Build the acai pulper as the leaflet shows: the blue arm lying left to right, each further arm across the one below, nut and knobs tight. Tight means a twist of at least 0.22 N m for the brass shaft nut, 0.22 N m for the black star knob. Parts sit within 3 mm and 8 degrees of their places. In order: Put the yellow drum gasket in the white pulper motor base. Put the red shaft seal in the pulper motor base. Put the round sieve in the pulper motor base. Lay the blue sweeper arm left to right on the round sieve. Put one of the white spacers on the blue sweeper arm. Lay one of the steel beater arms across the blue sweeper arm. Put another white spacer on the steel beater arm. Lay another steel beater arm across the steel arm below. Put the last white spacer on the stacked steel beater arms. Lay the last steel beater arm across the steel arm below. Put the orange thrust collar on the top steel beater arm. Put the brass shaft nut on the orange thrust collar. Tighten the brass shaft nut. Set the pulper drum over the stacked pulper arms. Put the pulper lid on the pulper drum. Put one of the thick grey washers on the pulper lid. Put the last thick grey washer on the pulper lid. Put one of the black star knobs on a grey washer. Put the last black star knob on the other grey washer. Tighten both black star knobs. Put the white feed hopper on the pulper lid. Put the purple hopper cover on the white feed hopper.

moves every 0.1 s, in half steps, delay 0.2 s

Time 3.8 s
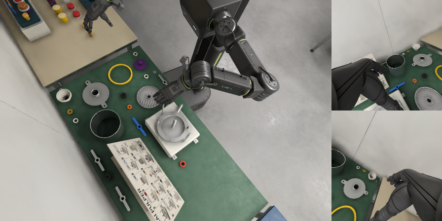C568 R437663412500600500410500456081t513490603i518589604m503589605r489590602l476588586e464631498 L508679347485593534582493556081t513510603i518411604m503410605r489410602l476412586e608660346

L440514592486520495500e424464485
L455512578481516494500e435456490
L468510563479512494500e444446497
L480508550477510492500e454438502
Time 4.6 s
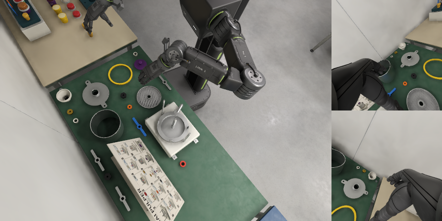C568 R437663412500600500410500455081t513490603i518589604m503589605r489590602l476588586e464631498 L493684369496598518590496542081t513510603i518411604m503410605r489410602l476412586e587649342

L508498497480498496500e491450515
L509498493484498495500e495460512
L507498493488496497500e497468510
L506498495492498499500e497476508
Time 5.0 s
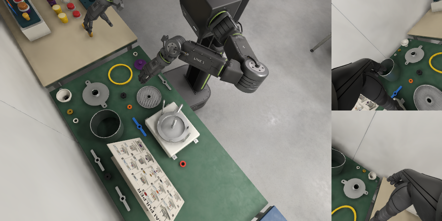C568 R437663412500600500410500455081t513490603i518589604m503589605r489590602l476588586e464631498 L494685368499600504590499543081t513510603i518411604m503410605r489410602l476412586e585638345

L504498500494498499500
hold
hold
hold
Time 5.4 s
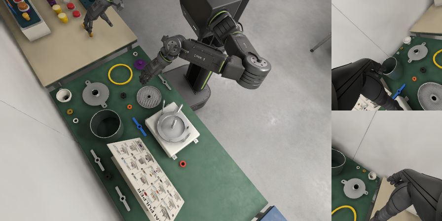C568 R437663412500600500410500455081t513490603i518589604m503589605r489590602l476588586e464631498 L495685367500600500590500544081t513510603i518411604m503410605r489410602l476412586e585635346

hold
hold
L501496506
hold
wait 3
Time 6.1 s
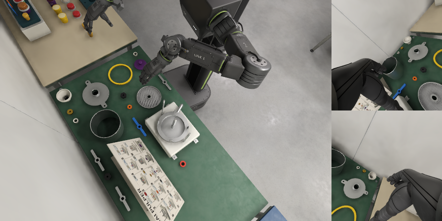C568 R437663412500600500410500455081t513490603i518589604m503589605r489590602l476588586e464631498 L494684368500600500589500545081t513510603i518411604m503410605r489410602l476412586e584634346

L502498502m500501500
Li498500500m500513500r500507501l500501501
Li497500500m500540488r500532497l501517506
Li496500500m501547471r501553476l505544499
Li497500500m502536460r502547460l506553476
Lm502516468r501524458l504536460
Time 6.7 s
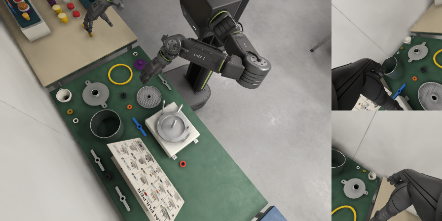C568 R437663412500600500410500455081t513490603i518589604m503589605r489590602l476588586e464631498 L495684368500600500590500545079t513510603i516411604m503427604r489420603l477416588e584634346

Li499500500
Lr500500493l500499485
Lr501500498l500500496
L499496510500502500500t500495501i500506501r501500498l501500498
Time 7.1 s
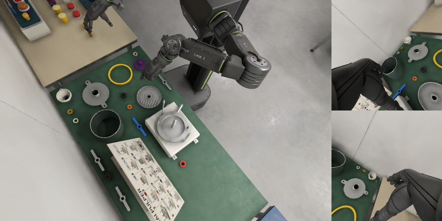C568 R437663412500600500410500455081t513490603i518589604m503589605r489590602l476588586e464631498 L495684368500600500589500545061t513511603i513411604m505463564r491466559l482468555e584634346

L492492519500504500500t500491500i500511498e482502500
L481506536500506500500t500488495i500511495e464500499
L469538553500508500500t500487489i500511488l500500499e440498501
L460570566500510500500t500488487i500510488e420506501
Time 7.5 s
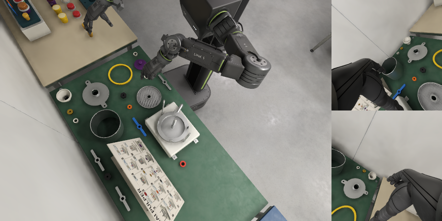C568 R437663412500600500410500455081t513490603i518589604m503589605r489590602l476588586e464631498 L494684369500600500590500544053t513506604i513418605m505463562r492466556l482467551e584634346

L456592572500512502500t500489491i500510492e406520502
L457600576500514502500t501489495i501510497
L459602576500514502500t501490499i501511500
L459602576500514502500t501495499i501505500
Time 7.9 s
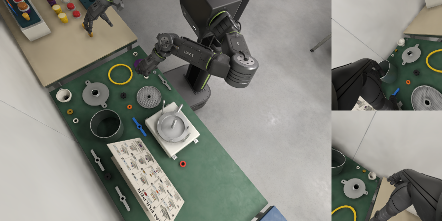C568 R437663412500600500410500455081t513490603i518589604m503589605r489590602l476588586e464631498 L488693378501600500592500539030t513490592i513432592m505463562r492466555l482467550e572635346

L457602576502514502500t500499500i500505500
L457602576502514502500i500502500e394546530
L456602574500512502500t500499500e397552535
L456602574500512502500t500496500e401560541
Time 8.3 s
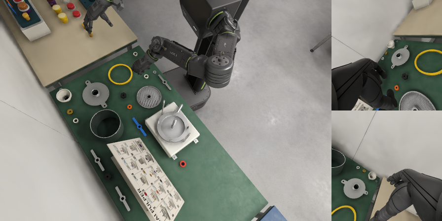C568 R437663412500600500410500455081t513490603i518589604m503589605r489590602l476588586e464631498 L480711390500600500595500532017t514482591i514441592m505463562r492466555l482467550e554640348

L456602574500512502500t500499500i500502500e408568544
L456602574500514502500t500495499i501506498m500500498r500500499l500500499e414574550
L458602574500514502500t500500499i500501500m499500500r499500500l501500500e422576553
L458604572500514502500t501498500i500498500m500500501l500500501e429580557
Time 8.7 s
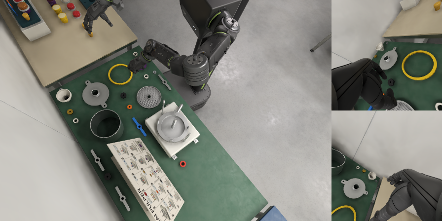C568 R437663412500600500410500455081t513490603i518589604m503589605r489590602l476588586e464631498 L472728403500600500597500525014t514480591i514443592m505463562r492466555l482467550e536650355

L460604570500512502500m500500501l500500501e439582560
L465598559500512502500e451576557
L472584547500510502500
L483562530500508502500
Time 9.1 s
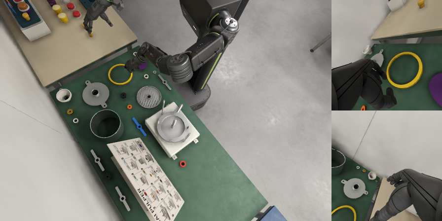C568 R437663412500600500410500456081t513490603i518589604m503589605r489590602l476588586e464631498 L465746415501600500599499517012t515478590i515444591m505463563r491466555l482467550e524663365

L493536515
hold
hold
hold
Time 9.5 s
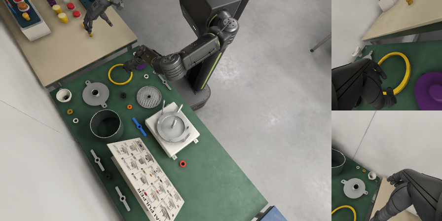C568 R437663413500600500410500455081t513490603i518589604m503589605r489590602l476588586e464631498 L461758421500600500599500512012t515478591i514443591m505463562r491466555l482467550e519672372

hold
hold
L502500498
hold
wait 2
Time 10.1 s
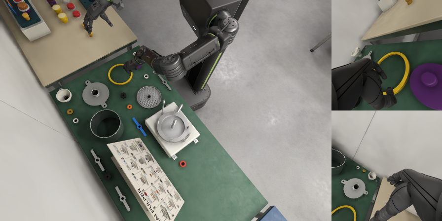C568 R437663413500600500410500455081t513490603i518589604m503589605r489590602l476588586e464631498 L461759421500600500599500512012t515478591i514443591m505463562r491466555l482467550e519672372

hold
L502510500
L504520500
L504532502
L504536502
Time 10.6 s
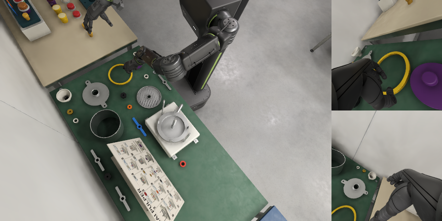C568 R437663413500600500410500455081t513490603i518589604m503589605r489590602l476588586e464631498 L461760421500600500599500512012t515478591i514443591m505463562r491466555l482467550e519674372

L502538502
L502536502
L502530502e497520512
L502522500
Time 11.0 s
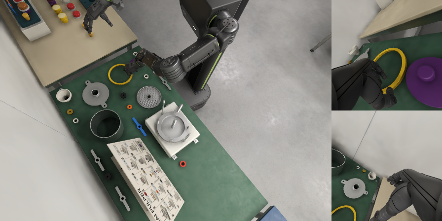C568 R437663412500600500410500455081t513490603i518589604m503589605r489590602l476588586e464631498 L461765421500600500599500512012t515478591i514443591m505463562r491466555l482467550e519678373

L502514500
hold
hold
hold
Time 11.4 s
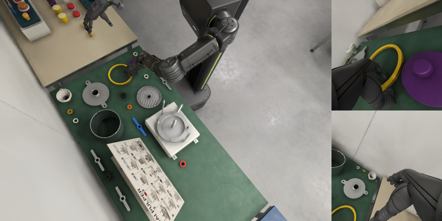C568 R437663413500600500410500455081t513490603i518589604m503589605r489590602l476588586e464631499 L461770421500600500599500512012t515478591i514443591m505463562r491466555l482467550e519680374

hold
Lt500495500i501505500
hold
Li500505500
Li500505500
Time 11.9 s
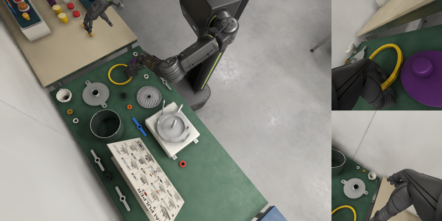C568 R437663413500600500410500455081t513490603i518589604m503589605r489590602l476588586e464631499 L461770421500600500599500512009t515476591i515445591m505463562r491466555l482467550e519681374

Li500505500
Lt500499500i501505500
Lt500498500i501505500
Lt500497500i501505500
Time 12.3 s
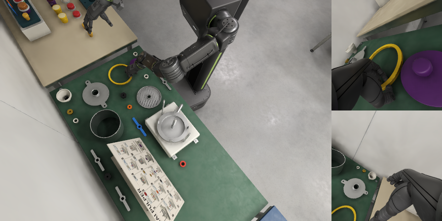C568 R437663412500600500410500455081t513490603i518589604m503589605r489590602l476588586e464631499 L461770421500600500599500512003t515472591i515451592m505464562r491466555l482467550e519681374

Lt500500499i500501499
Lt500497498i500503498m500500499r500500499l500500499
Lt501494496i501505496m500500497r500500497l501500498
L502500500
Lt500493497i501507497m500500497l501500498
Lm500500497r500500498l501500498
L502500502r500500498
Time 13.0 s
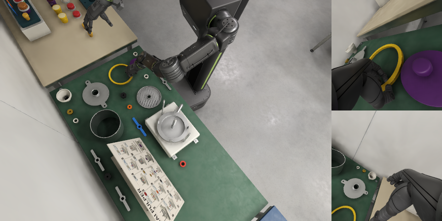C568 R437663412500600500410500455081t513490603i518589604m503589605r489590602l476588586e464631499 L461770421500600500599500512000t515472590i516454591m505463559r491466553l482467548e519681374

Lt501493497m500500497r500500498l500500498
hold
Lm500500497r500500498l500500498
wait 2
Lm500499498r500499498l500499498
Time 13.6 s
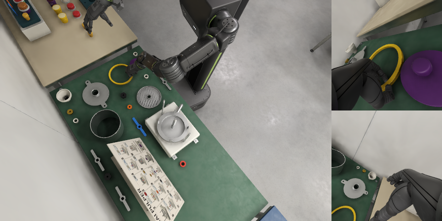C568 R437663412500600500410500455081t513490603i518589604m503589605r489590602l476588586e464631499 L461770421500600500599500512000t515472590i516454592m505463555r492467550l482467545e519681374

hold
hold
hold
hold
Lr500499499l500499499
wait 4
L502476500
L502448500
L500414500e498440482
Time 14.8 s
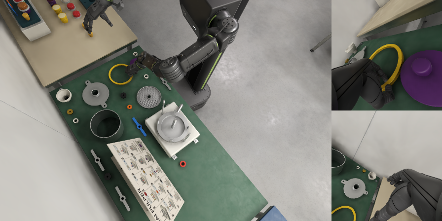C568 R437663412500600500410500455081t513490603i518589604m503589605r489590602l476588586e464631499 L461770421500600500599500512001t515472590i516454592m505462552r492465547l481465542e519680374

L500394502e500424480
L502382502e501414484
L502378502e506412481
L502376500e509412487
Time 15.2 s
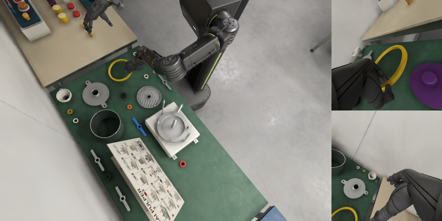C568 R437663412500600500410500455081t513490603i518589604m503589605r489590602l476588586e464631499 L461754421500600500599500512001t514471590i515454592m505462552r492465547l481465542e519669370

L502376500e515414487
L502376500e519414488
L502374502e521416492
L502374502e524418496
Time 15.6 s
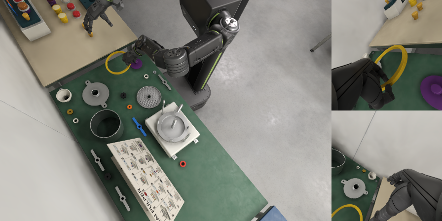C568 R437663412500600500410500455081t513490603i518589604m503589605r489590602l476588586e464631498 L461733421499600500599501512001t514471590i515454592m505462552r492465547l481465542e522654367

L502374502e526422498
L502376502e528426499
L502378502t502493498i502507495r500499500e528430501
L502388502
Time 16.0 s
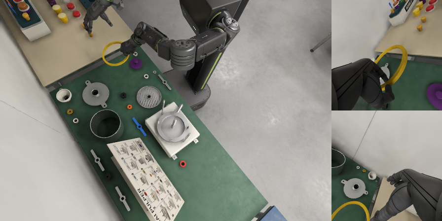C568 R437663412500600500410500455081t513490603i518589604m503589605r489590602l476588586e464631499 L461715421500600500599500512001t514471590i515454592m505462552r492465547l481465542e525644367

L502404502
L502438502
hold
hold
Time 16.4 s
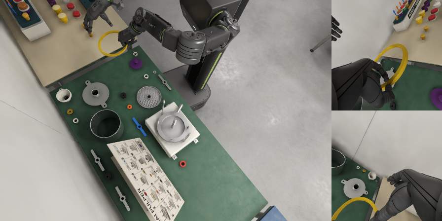C568 R437663413500600500410500455081t513490603i518589604m503589605r489590602l476588586e464631499 L461695421500600500599500512000t515471591i517454592m505462552r492464547l482465542e531632367

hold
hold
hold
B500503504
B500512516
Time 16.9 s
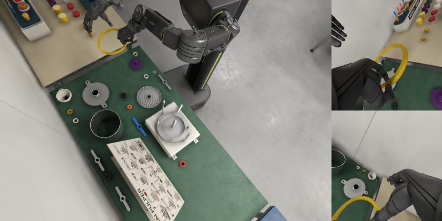C568 R437663412500600500410500455081t513490603i518589604m503589605r489590602l476588586e464631498 L461694421500600500599500512000t515471591i517454592m505462552r492464547l482465542e531631367

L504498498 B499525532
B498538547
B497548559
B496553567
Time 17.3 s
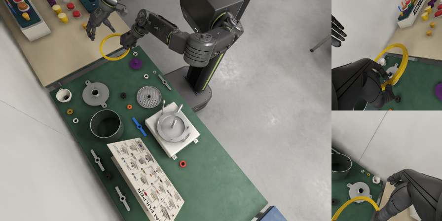C568 R443663399501600499413500450081t513490603i518589604m503589605r489590602l476588586e466631489 L467694410500600499598500518000t515471591i517454592m505462552r492464547l482465542e539631360

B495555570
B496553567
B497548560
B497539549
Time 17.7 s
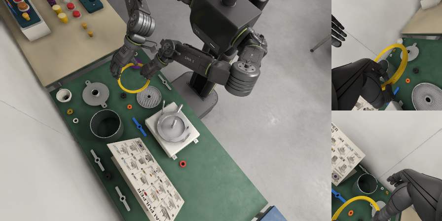C568 R479663350500600500427500432081t513490603i518589604m503589605r489590602l476588586e480631441 L499694365500600500592500539000t515471591i517454592m505462552r492464547l482465542e581631333

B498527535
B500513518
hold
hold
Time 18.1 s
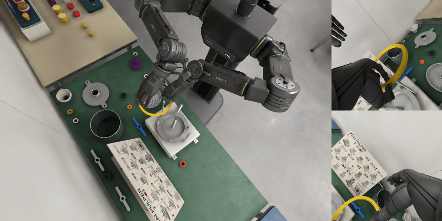C568 R500663329500600501435500424081t513490603i518589604m503589605r489590602l476588586e490631420 L518694347499600501587500549000t515471591i517454592m505462552r492464547l482465542e602631324

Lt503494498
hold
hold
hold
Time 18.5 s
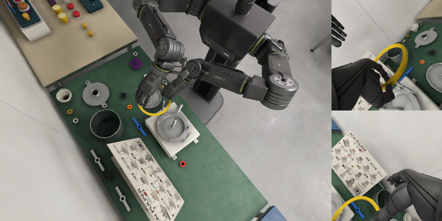C568 R497663331501600500434500425081t513490603i518589604m503589605r489590602l476588586e490631420 L516694348500600500587500549000t515471591i517454592m505462552r492464547l482465542e602631324

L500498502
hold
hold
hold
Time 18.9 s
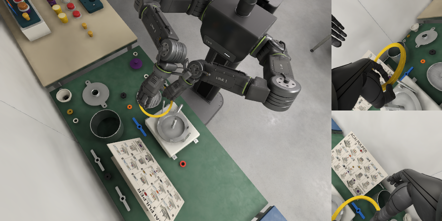C568 R498663330500600500434500425081t513490603i518589604m503589605r489590602l476588586e490631420 L517694347500600500587500549000t516471591i517454592m505462552r492464547l482465542e602631324

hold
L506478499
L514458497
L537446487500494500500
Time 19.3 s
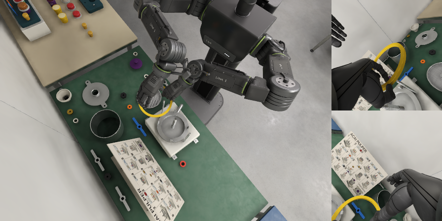C568 R498663330500600500434500425081t513490603i518589604m503589605r489590602l476588586e490631420 L517694348500600500587500549000t516471591i517454592m505462552r492464547l482465542e602631324

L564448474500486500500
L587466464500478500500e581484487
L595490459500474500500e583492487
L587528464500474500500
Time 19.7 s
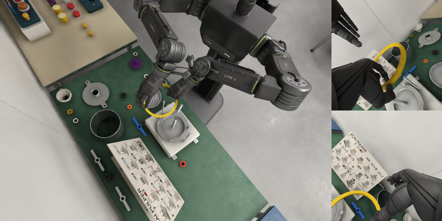C568 R498663330500600500434500425081t513490603i518589604m503589605r489590602l476588586e490631420 L525685344499600500584500555000t516471591i517454592m505462552r492464547l482465542e613627323

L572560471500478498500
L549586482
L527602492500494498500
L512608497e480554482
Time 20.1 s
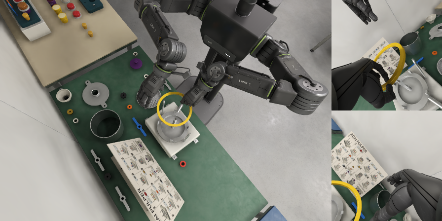C568 R498663330500600500434500425081t513490603i518589604m503589605r489590602l476588586e490631420 L538693338500600500576500565001t516471591i517454592m505462552r492464547l482465542e622631320

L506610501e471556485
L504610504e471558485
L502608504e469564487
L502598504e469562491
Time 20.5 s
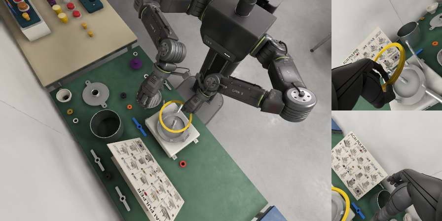C568 R498663330500600500434500425081t513490603i518589604m503589605r489590602l476588586e490631420 L540710337500600500576500566000t516471591i517454592m505462552r492464547l482465542e620638317

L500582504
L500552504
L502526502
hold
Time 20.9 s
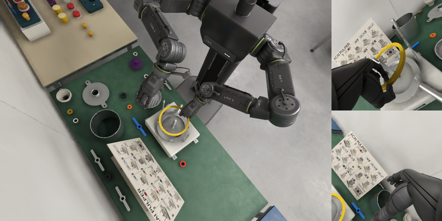C568 R498663330500600500434500425081t513490603i518589604m503589605r489590602l476588586e490631420 L540726337500600500576500565000t516471591i517454592m505462552r492464547l482465542e615648315

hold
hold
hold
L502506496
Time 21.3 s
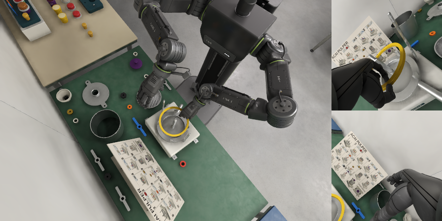C568 R498663330500600500434500425081t513490603i518589604m503589605r489590602l476588586e490631420 L540728337500600500576500565000t516471591i517454592m505462552r492464547l482465542e614650315

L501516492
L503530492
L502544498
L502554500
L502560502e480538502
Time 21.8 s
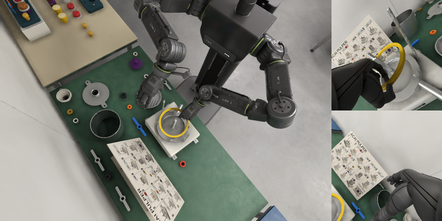C568 R498663330500600500434500425081t513490603i518589604m503589605r489590602l476588586e490631420 L540732336500600500576500565000t516471591i517454592m505462552r492464547l482465542e614653314

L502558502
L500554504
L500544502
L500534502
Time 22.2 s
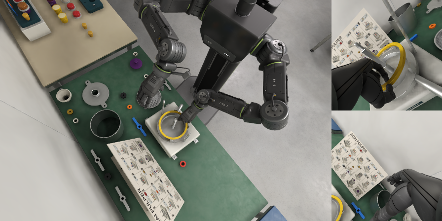C568 R498663330500600500434500425081t513490603i518589604m503589605r489590602l476588586e490630420 L540742336500600500576500565001t517471591i517454592m505462552r492464547l482465542e612660315

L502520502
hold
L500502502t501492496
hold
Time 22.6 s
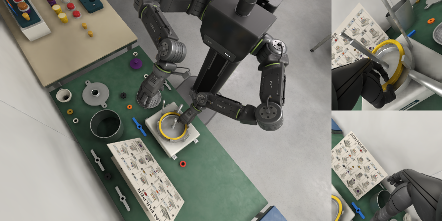C568 R498663330500600500434500425081t513490603i518589604m503589605r489590602l476588586e490630420 L540747336500600500576500566001t517472592i517455591m505462552r492464547l482465542e611663315

hold
Lt501494497i500505497
Lt500498499i500502499
Lt500501500i500499500
Lt500501500
Lt500502500i500498500
Lt500502500i500497500
Lt500505500i500492500m500500502r500501501l500500501
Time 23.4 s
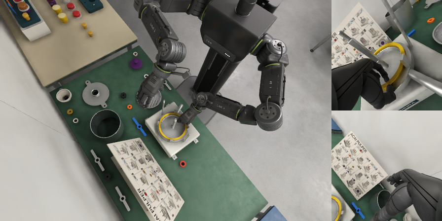C568 R498663330500600500434500425081t513490603i518589604m503589605r489590602l476588586e490630420 L540748336500600500576500565003t517474591i517454591m505462552r492464547l482465542e611664315

Lt498508500i498490500m500501505r500502503l500501503
Lt498505500m500502506r500501505l501502505
Lt498501499m500501506r500501503l500501503
Li498498500m500500505r500500502
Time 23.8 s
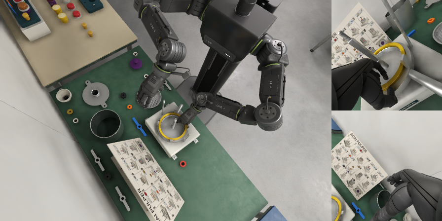C568 R498663330500600500434500425081t513490603i518589604m503589605r489590602l476588586e490630420 L540748336500600500576500565014t515481591i516444591m505464557r492466550l482466545e611663315

Lr500500502l501501502
L502496502
L502480502m500500501l501501502
L500456502r500500502
